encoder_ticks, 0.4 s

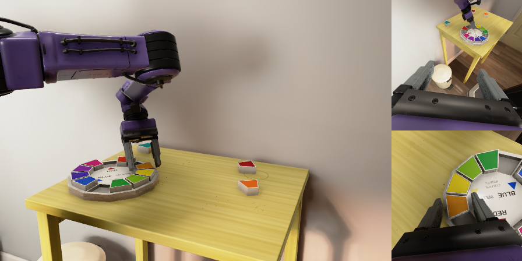R joints 97 78 61 90 46 130 136, 347 -508 41, -58 -10 -81, -16 99 -1, 62. L joints 111 58 71 119 127 45 -68, 448 36 250, 4 -83 -56, -100 1 -10, 94. Torso joints 705. Camera -555 -445 382, 94 -21 -27, -22 -98 0
3152,2931,2740,3077,2568,3532,3591,62,3314,2707,2858,3399,3494,2559,1275,94,705

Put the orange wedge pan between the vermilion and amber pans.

3197,2950,2729,3098,2524,3590,3547,62,3314,2708,2858,3399,3494,2559,1275,94,705
